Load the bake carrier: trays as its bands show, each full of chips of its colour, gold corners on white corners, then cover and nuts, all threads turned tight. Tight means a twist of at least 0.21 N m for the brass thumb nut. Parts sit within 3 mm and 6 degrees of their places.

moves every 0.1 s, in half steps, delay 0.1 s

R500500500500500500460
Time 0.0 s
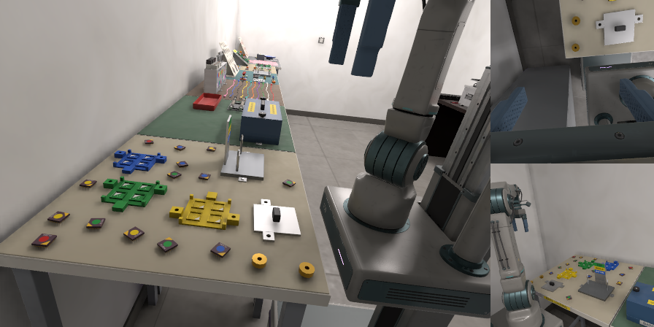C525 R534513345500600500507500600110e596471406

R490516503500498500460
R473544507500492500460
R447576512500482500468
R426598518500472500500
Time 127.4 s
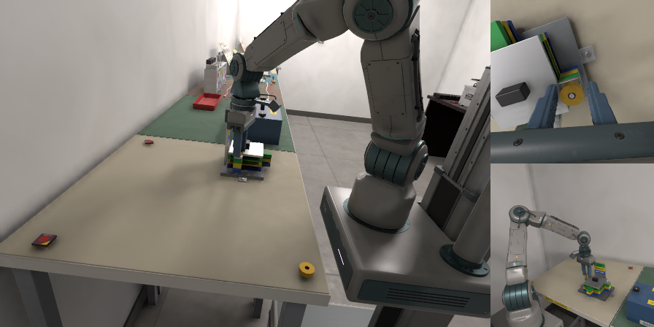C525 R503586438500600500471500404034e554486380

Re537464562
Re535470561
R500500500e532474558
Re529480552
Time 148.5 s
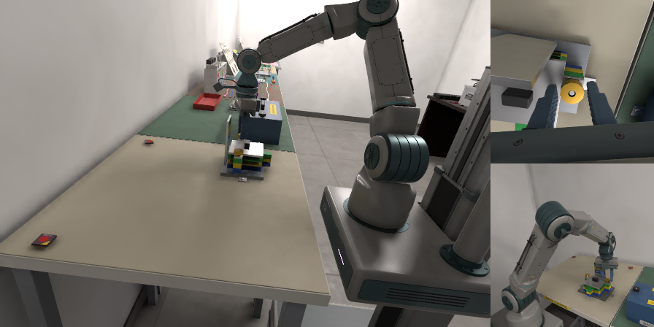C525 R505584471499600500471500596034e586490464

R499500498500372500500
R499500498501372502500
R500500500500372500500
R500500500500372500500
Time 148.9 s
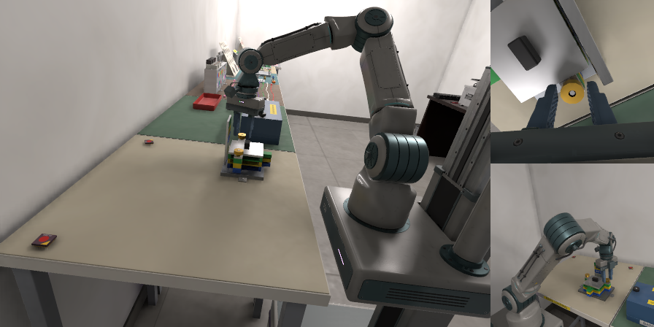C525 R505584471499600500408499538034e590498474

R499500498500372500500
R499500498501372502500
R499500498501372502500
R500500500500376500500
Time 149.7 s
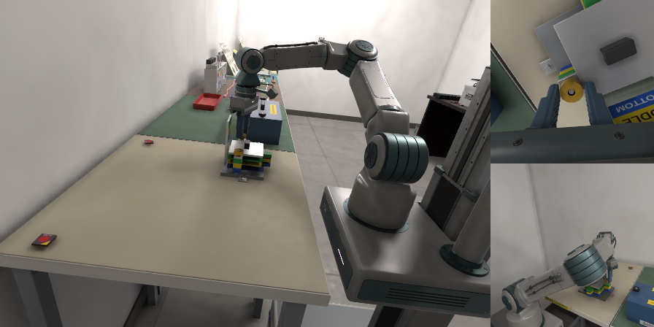C525 R506584472500600500466500406027e592520491

hold
R499500498500506500500
R499500498500532500500
R499502498500564500490
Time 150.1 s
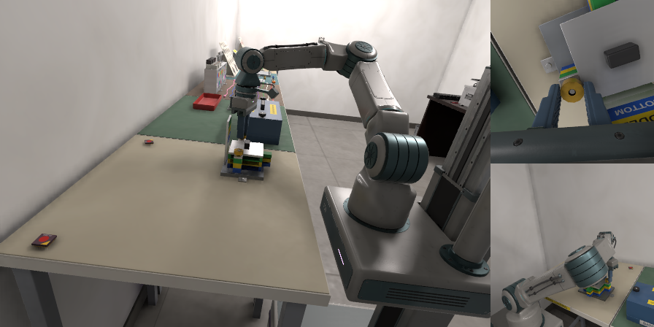C525 R506584472500600500460500408027e592519490

R499502498500598500500
R499502498500618500500
R499502498500628500500
R499502498499628498500
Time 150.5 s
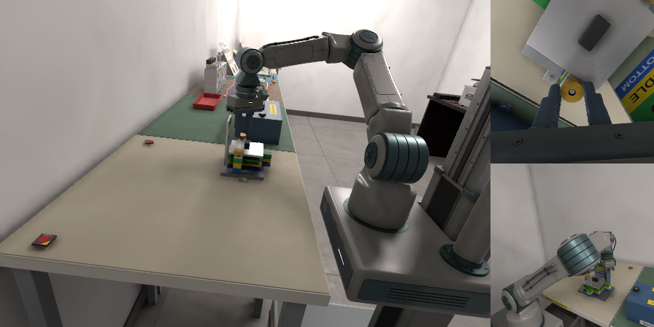C525 R506584472499600501409500459027e592509484

R499502498498628499500
R499502498500628500500
R499502498500628500500
R499502498499628498500
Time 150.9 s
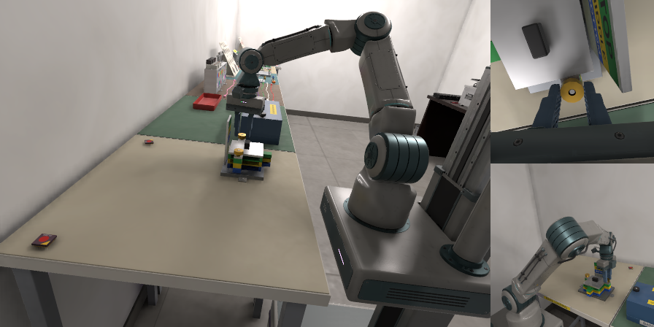C525 R506584472499600500406499534027e591501477

R499502498499630498500
R499502498499630498500
R498502499500628500500
R498502501500628500500
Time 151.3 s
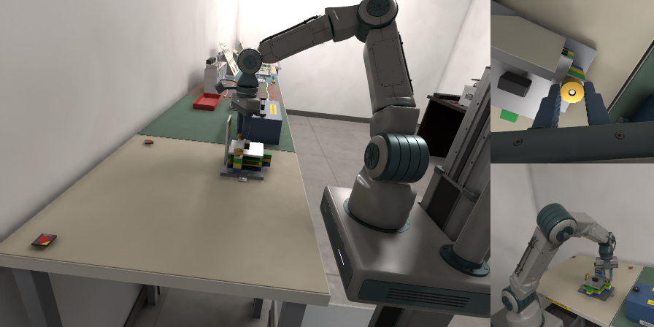C525 R506584471500600500478500598026e586490463

R498502501500628500500
R498502501500626500500
R498502501500610500500
R498502501500590500510e483486467
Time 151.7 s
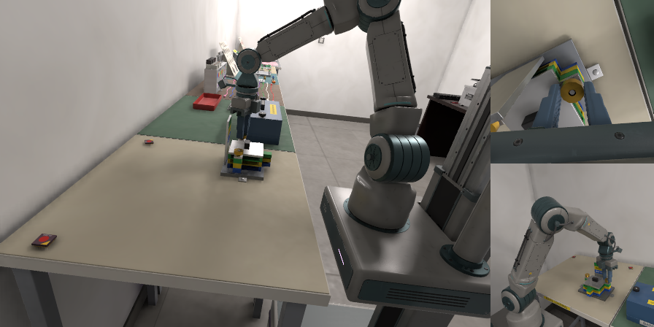C525 R506584471500600500558500581026e582485455

R498502501500554500507
hold
hold
R502500501
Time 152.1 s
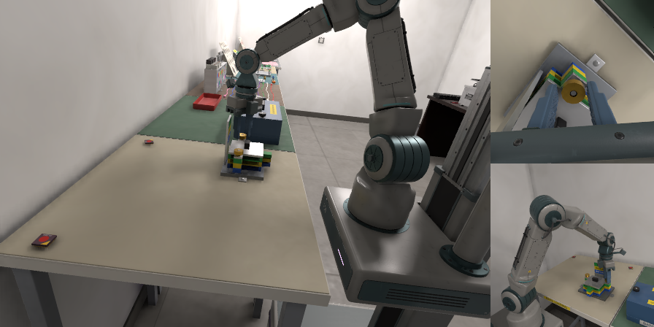C525 R505584471500600500576500565033e581484452

hold
hold
hold
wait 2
R500500500500472500500
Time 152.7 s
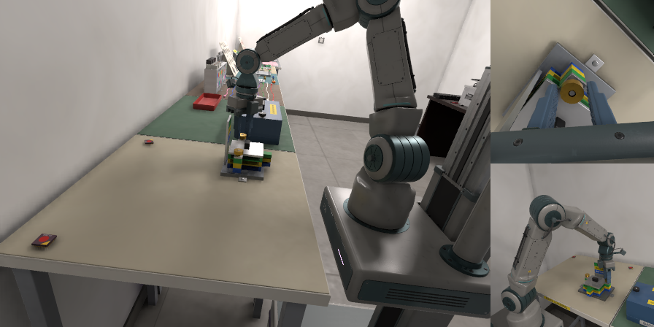C525 R505584471500600500576500565033e581484452

R498500501500440500500
R500500500500410500500e513514532
R500500500500396500500
R499500498500388500500
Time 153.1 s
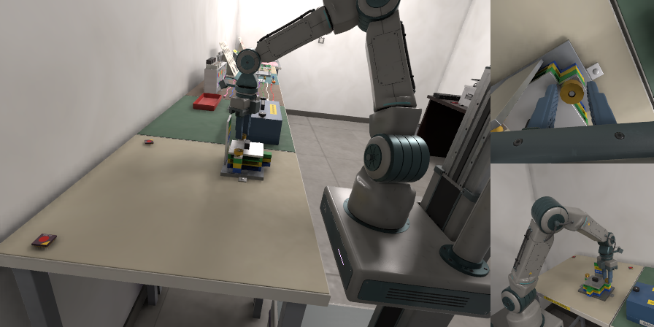C525 R505584471500600500531500595033e584486458

R500500500500384500500e520528544
R500500500500384500500
R500500500500384500500
R500500500498386501500
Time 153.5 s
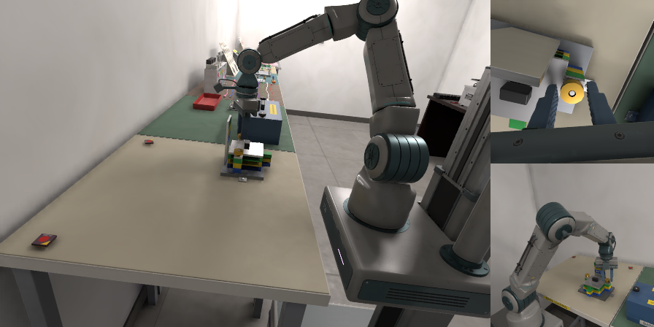C525 R505584471500600500454500589033e588493467

R500500500498386501500e517540547
R499500498500386500500
R499500498501384502500
R500500500501384502500
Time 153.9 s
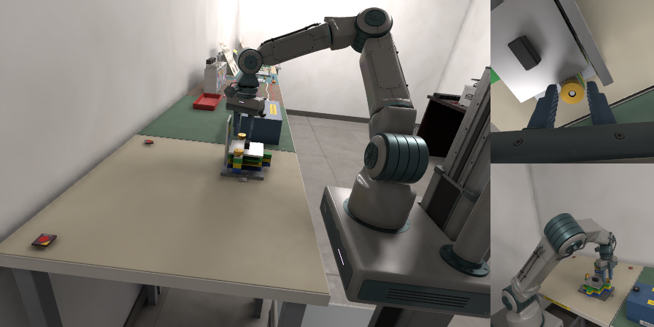C525 R505584471500600500408500539033e590499474

R500500500500386500500
R499500498500386500500
R498500499500384500500
R500500500501384502500
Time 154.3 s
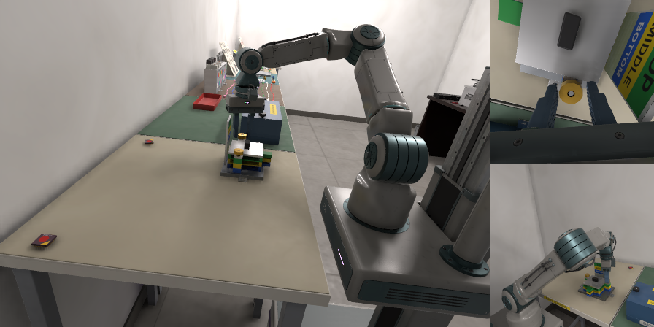C525 R506584471500600500412500452033e592511485

R499500498501388502500
R500500500500400500500
R500500500500420500486
R500500500500452500500
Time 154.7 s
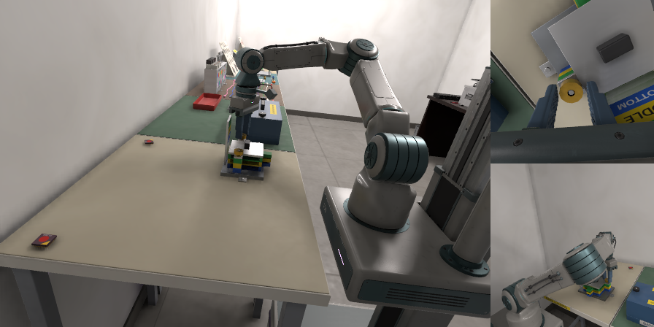C525 R505584471500600500463500407029e592520491

hold
hold
R499500498500506500500
R499500498500530500491
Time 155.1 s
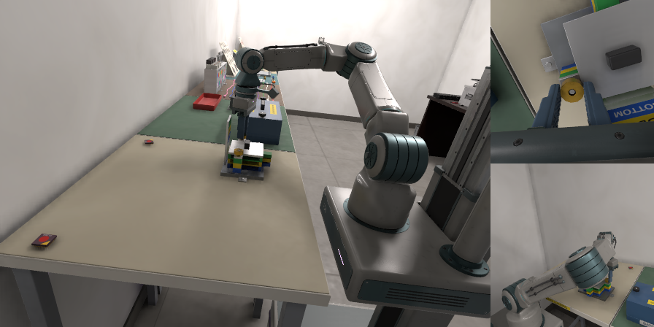C525 R506584472500600500470500405026e592520491

R499500498500558500500
R499502498500586500500
R499502498500604500500
R499502498500614500500e498454469
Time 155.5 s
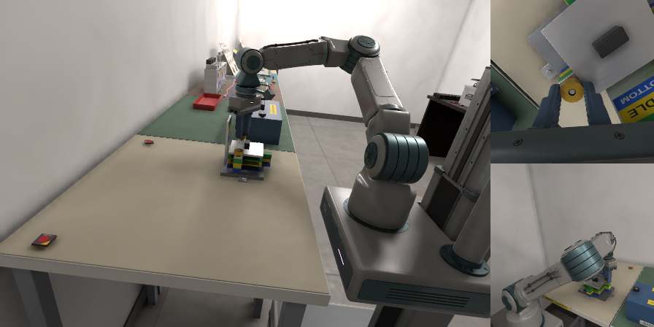C525 R506584472499600500426500433026e592513487

R499502498500618500500
R499502498498618499500
R499502498498616499500
R499502498500616500500
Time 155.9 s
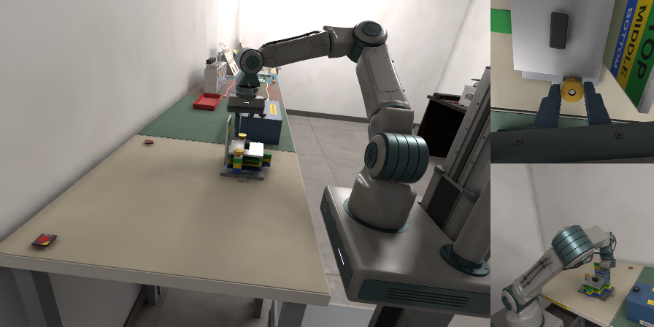C525 R506584472500600500400500496026e592506482

R499502498500616500500
R499502498499616498500
R499502498499616498500
R498502499499616498500
